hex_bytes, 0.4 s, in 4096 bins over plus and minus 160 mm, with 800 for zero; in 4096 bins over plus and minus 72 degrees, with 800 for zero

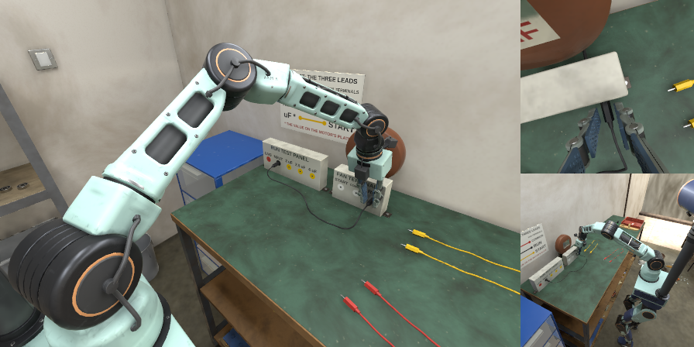R 301 486 646, 21 96 20, 70 -1 -71, 26. Base. Camera 558, -4 50 86, 100 7 0

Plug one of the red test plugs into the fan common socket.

72B8156D98037EE7F3BFE800800800
